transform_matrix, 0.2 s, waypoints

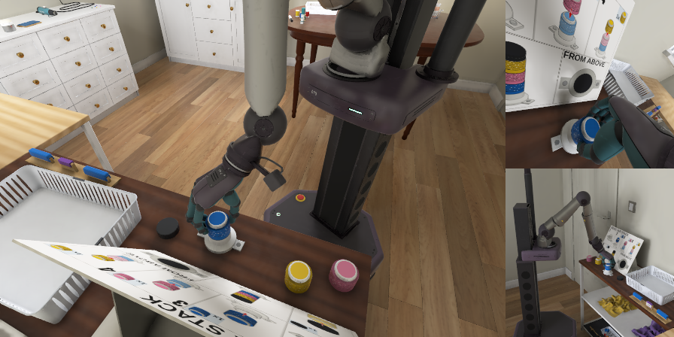R 510 28 62, 0 1 -100, 95 -32 0, 43, tips 16 17 124, 21 76 125, 3 75 125, -12 69 122, -27 71 109. Base. Camera 671 338 525, -48 -57 -67, -76 65 -1
matrix: 0.317 0.948 0.003 0.510 0.948 -0.317 0.008 0.028 0.009 0.000 -1.000 0.062; gripper: 0.043; thumb: 0.016 0.017 0.124; index: 0.021 0.076 0.125; middle: 0.003 0.075 0.125; ring: -0.012 0.069 0.122; little: -0.027 0.071 0.109
base: 0.000 0.000 0.000

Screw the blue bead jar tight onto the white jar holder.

matrix: 0.793 0.609 0.003 0.510 0.609 -0.793 -0.004 0.029 0.000 0.005 -1.000 0.061; gripper: 0.028; thumb: 0.018 0.035 0.121; index: 0.021 0.064 0.124; middle: 0.004 0.069 0.124
